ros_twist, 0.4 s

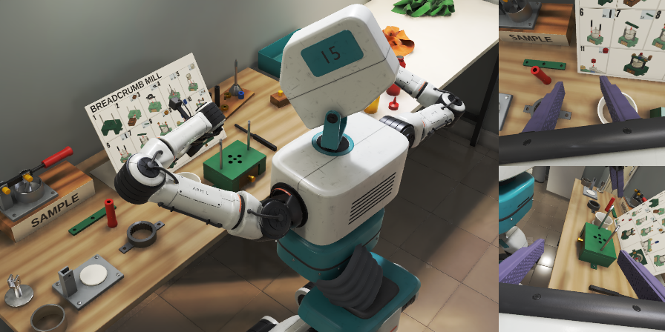R 344 -242 184, 3 91 -41, 97 7 23, 128. L 461 243 174, 59 23 -78, 36 -93 -1, 62. Base. Camera -630 963 1231, 55 -54 -64, -69 -73 2

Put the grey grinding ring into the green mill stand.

right_twist: {linear: {x: 0.000, y: 0.000, z: 0.000}, angular: {x: 0.00, y: 0.00, z: 0.00}}
right_gripper: {position: 0.128}
left_twist: {linear: {x: -0.057, y: 0.116, z: -0.088}, angular: {x: 0.01, y: 0.03, z: -1.11}}
left_gripper: {position: 0.074}
cmd_vel: {linear: {x: 0.000, y: 0.000}, angular: {z: 0.000}}
